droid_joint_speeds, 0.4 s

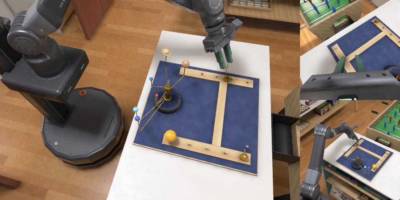R joints -21 55 65 -39 44 -105, 781 111 147, 49 -29 -82, -50 -87 1, 31. Torso joints 445. Camera 682 -452 758, -18 48 -86, 96 28 -4

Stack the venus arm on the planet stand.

[0.01, 0.31, -0.15, -0.05, -0.30, -0.15, 0.72, 0.000]
